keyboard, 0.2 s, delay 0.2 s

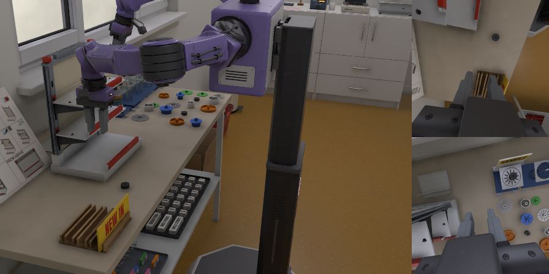R -337 449 1771, -28 96 9, 27 -1 96, 27. L -297 531 1219, 0 100 1, 96 0 -28, 30. Base. Camera 1521, 1 41 91, 100 -3 0

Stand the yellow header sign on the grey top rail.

L> d16 f22 s37
